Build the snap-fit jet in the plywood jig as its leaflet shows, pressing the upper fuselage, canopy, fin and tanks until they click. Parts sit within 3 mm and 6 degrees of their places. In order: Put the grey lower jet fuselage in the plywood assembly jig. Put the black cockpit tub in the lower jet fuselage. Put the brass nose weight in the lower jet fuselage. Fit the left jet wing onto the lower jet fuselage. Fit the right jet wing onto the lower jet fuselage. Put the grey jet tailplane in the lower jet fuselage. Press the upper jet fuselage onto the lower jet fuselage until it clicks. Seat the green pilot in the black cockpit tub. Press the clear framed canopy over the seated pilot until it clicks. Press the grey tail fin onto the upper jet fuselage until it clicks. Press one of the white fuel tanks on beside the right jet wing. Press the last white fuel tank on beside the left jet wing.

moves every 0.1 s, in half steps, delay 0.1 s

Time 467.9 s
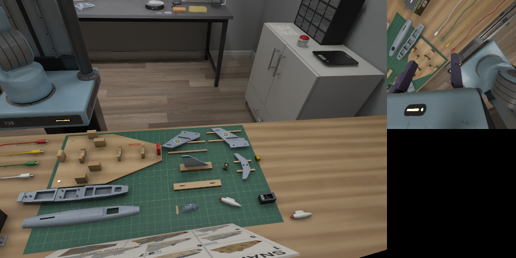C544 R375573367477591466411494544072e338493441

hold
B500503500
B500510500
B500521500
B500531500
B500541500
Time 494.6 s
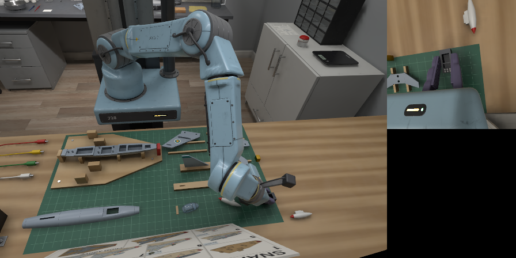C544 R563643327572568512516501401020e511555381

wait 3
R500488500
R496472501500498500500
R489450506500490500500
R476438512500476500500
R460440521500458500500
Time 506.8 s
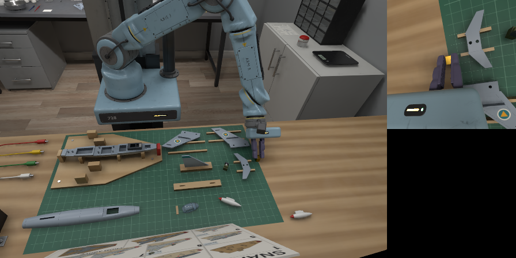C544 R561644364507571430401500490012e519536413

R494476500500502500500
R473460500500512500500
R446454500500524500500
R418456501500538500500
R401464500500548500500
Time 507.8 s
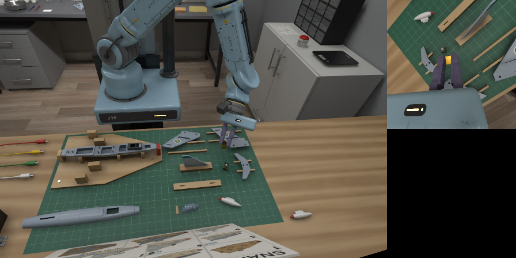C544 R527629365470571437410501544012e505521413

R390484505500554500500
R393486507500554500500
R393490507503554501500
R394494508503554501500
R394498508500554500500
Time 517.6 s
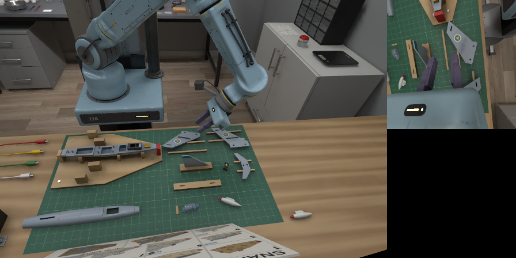C544 R517624382432572490485500599029e498532407

R611528526
R603534526499498498500
R577542518
R550546512
R524536503
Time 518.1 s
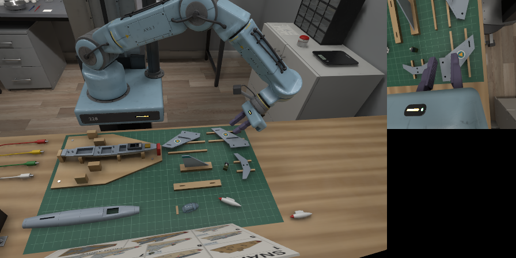C544 R543633388432573489484500599029e512552411

R508520499
R499508498
hold
hold
hold
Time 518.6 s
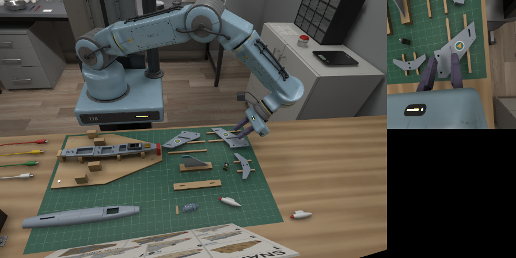C544 R544637388432573489484500599029e513555411

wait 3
R496508499502500499487
R491516499
R488526495
R486530496500502500500
R491524497
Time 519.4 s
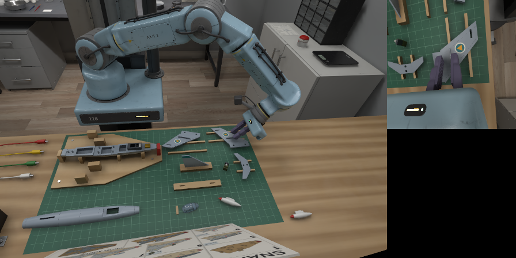C544 R542641388432573489484499599016e513556410

R497514497
hold
hold
R500500500502500499484
hold
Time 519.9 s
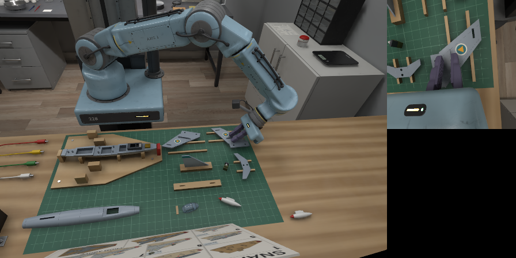C544 R542643387432573490485499599016e513557409

R500500500500500500500
hold
hold
hold
hold
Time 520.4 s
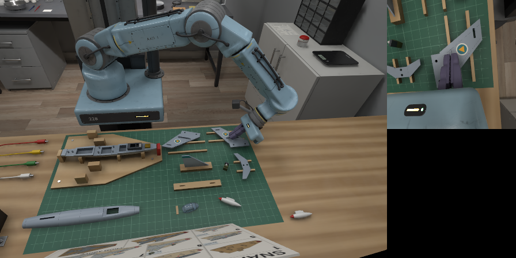C544 R542643387432573490485499599000e513557408

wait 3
R500488500
R494474500
R465460496
R434454491
R405456486
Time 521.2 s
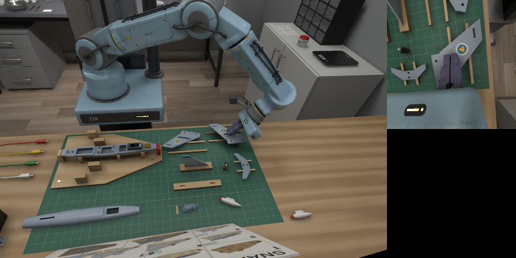C544 R537637387432573490484499599000e510552408

R388464485500502500500
R376470485
R374474485
R378480484
R373480483501502502500
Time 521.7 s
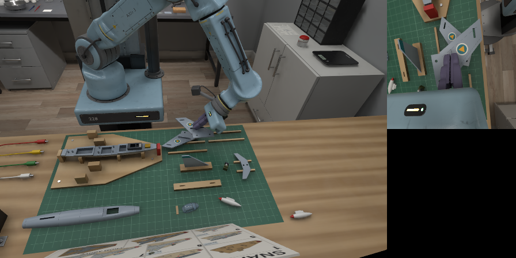C544 R505629383433573490485499599000e494529405

R376482485
R376484485500502500500
R373488483
R373490483
R374492485
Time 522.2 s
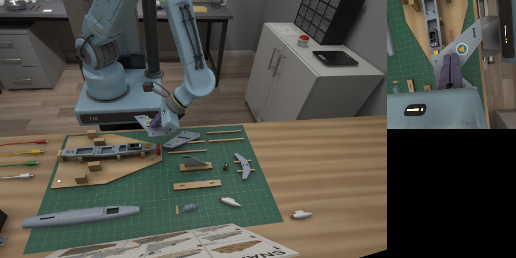C544 R472625379432573491486499599000e477515403

R374496485500502500500
R382504485
R389512487
R413524490
R441534493
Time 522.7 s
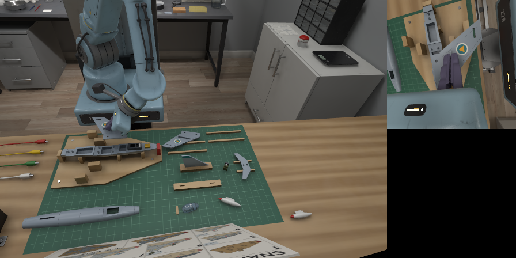C544 R437627375432573492488499599000e463510397

R474530496
R491520499500500500500
hold
hold
hold
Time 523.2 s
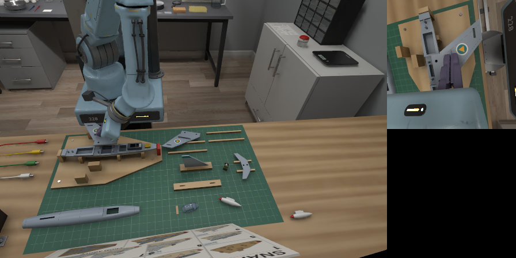C544 R434632374432573492488499599000e466514393

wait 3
R499502498
R501504496
R502504493
R502504493499500503500
R501504496
R501504497
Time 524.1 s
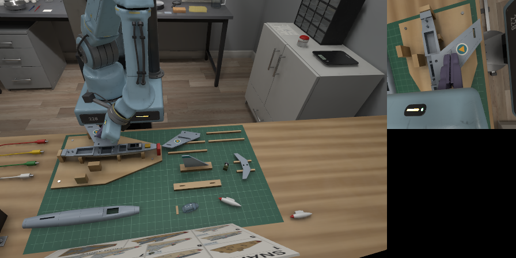C544 R434632373432573492488500599000e467515392

R499506498
R500506500
R500506500
R500506500
R500508500
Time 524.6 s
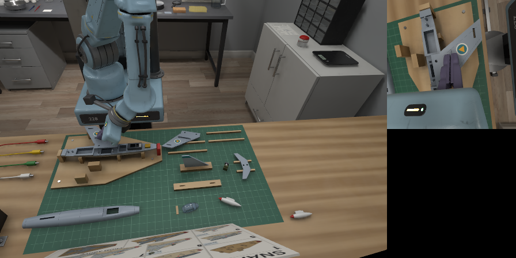C544 R434634373431572492488500599000e468516391

R500510500
R500510500
R500506500
R500504500
R500500500
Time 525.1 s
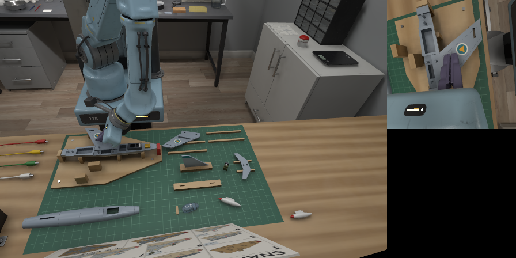C544 R434636373431572491488500599000e470518389

hold
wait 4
R500500500500500500510
R500500500500500500507
hold
hold
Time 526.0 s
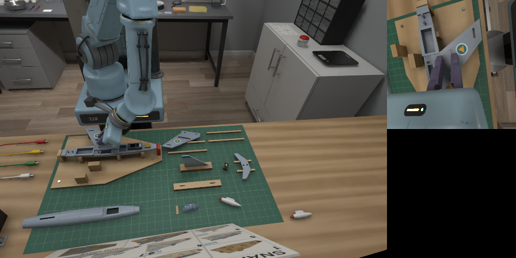C544 R434636373432572492488500599013e470518389

R500500500
R501500502
hold
R501500502
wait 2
R500488500
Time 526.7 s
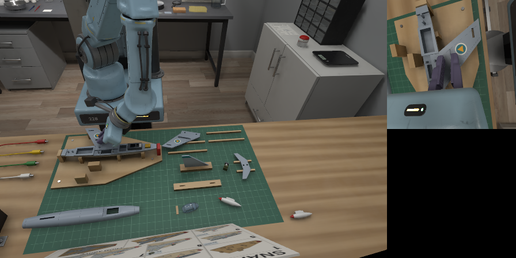C544 R434636373432572492488500599013e470518390

R507474502
R536464508497504499500
R569462514497510497516
R598472519494514495500
R619484523494516494500
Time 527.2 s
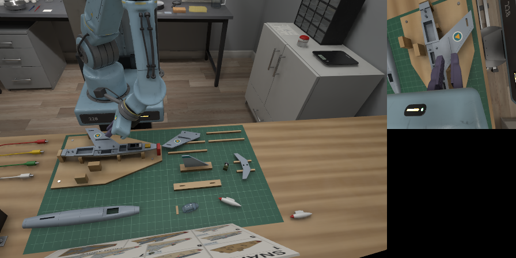C544 R448628376433574494494503600024e467512398

R625494525494516494500
R625500525494518495500
R625508525494518495500
R625512525492518494500
R623518524492516494500
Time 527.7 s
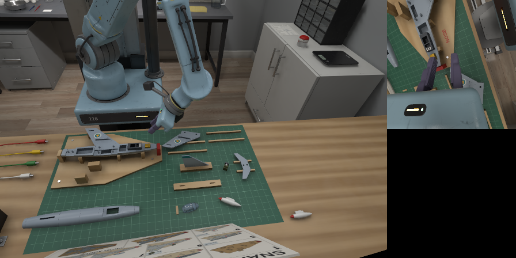C544 R478628382436576499508508599029e476516401

R612526521494516495500
R587538517495512497500
R556544512497508499500
R525534505
R508522499
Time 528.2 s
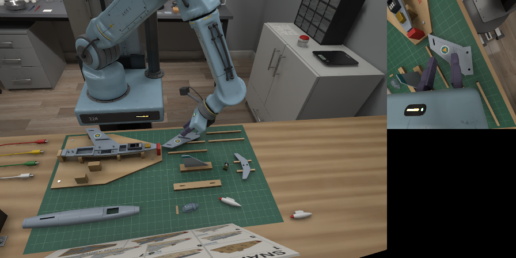C544 R501636387437578503519512597029e490527401

hold
hold
hold
R500502500
hold
hold
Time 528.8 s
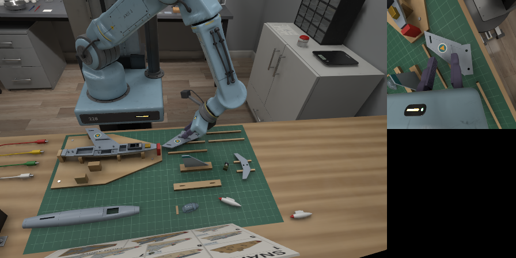C544 R502638387438578503519512597029e492529401

hold
R494506500497500499487
R490514501497502499500
R488524502
R489530499500502500500
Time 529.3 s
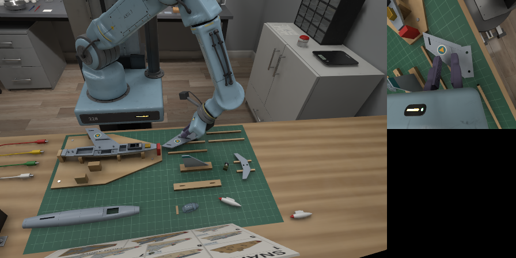C544 R500640387438579502520513597016e492530400

R491524499
R496512499
R499506498
hold
hold
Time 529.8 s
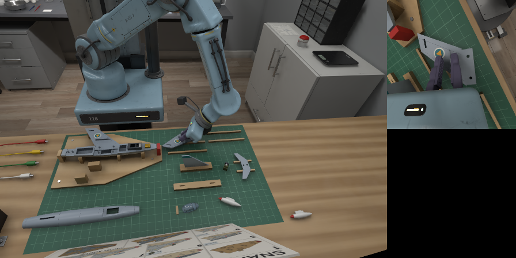C544 R499644387438578503521513597016e494533399

R500500500500500500484
hold
hold
hold
hold
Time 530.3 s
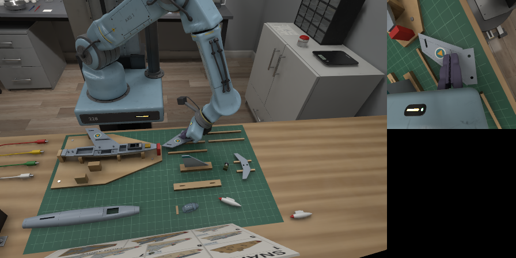C544 R499644387438578503521513597001e494533399

hold
hold
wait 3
R500490500
R497474499
R482454491502498499500
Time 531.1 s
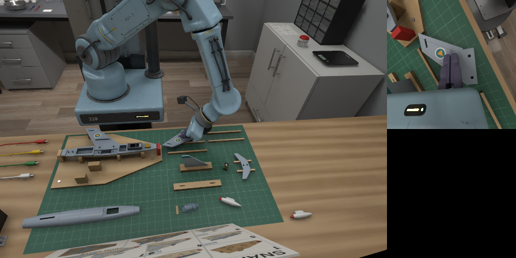C544 R499643387438578503521513597000e493532399

R462438480502494499500
R434442464504490501500
R412456452507486502500
R401468445507484502500
R400474448505484503500
